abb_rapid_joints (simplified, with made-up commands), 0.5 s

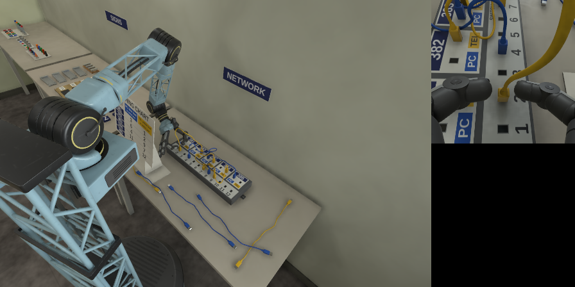R joints 0 80 22 90 -66 78 -92, 592 -20 82, -31 -74 -59, -93 37 2, 24, tips 0 -25 158, 30 125 157, 0 23 160, -30 124 157. Torso joints 772. Base. Camera -250 -558 1050, 68 26 -69, 41 -91 6
MoveAbsJ [0.5,80.1,22.3,89.7,-65.7,78.2,-92.1], v10, fine, tool0;
g_MoveTo 23.9;
Set_thumb [0.0,-24.6,157.6];
Set_index [30.3,124.6,157.1];
Set_middle [0.0,22.6,159.8];
Set_ring [-30.3,124.3,157.0];
Set_torso [771.6];
Set_base [0.0,0.0,0.0];

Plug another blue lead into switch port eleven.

MoveAbsJ [-2.1,79.7,23.6,84.6,-63.4,82.2,-94.4], v150, fine, tool0;
g_MoveTo 63.6;
Set_thumb [0.0,-46.7,172.1];
Set_index [30.3,125.0,157.3];
Set_middle [0.0,43.5,174.3];
Set_ring [-30.3,124.1,157.4];
